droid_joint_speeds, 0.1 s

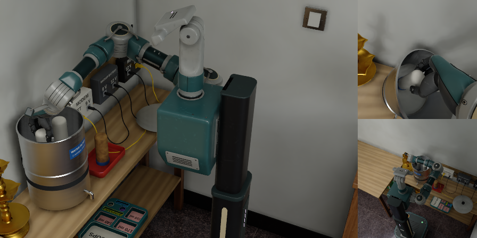R joints 106 10 -101 98 -111 90 -72, 536 86 282, 0 1 -100, 94 -34 -1, 42, tips 13 17 124, 21 74 125, 3 74 125, -12 69 122, -28 71 110. Torso joints 642. Base. Camera -392 1258 1331, 29 -77 -56, -93 -36 1

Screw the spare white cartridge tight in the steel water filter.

[-0.03, -0.54, -0.07, -0.88, 0.68, 0.80, 1.34, 0.72, -0.002, -0.029, 0.011, 0.003, 0.019, 0.006, 0.003, 0.010, 0.000, 0.000, 0.000, 0.000, 0.000, 0.000, 0.000, 0.002, 0.000, 0.000, 0.00]
